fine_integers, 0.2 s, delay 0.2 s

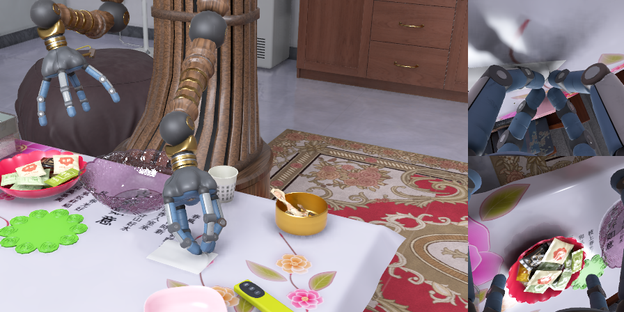R 486 -79 148, 8 40 -91, 82 49 28, 195, tips 0 -110 179, 109 0 179, 0 109 179, -109 0 179. L 783 505 25, 47 50 -73, -84 50 -20, 13, tips 0 18 177, 15 -1 175, 0 -15 176, -16 0 176. Camera 1801 1121 778, -81 -43 -41, -47 88 1
48619,-7908,14833,-14031,-26056,-5957,19540,0,-10956,17894,10937,2,17899,2,10938,17899,-10937,2,17900,78273,50464,2537,-12737,20346,2447,1265,0,1750,17677,1526,-79,17506,0,-1475,17598,-1609,-9,17584

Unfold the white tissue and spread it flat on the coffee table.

48622,-7906,14825,-14034,-26068,-5945,19540,0,-10955,17894,10935,2,17900,2,10935,17900,-10935,2,17900,78316,51082,2729,-13157,20287,1446,2889,0,2481,17878,2528,-25,17868,0,-2496,17903,-2490,-9,17890
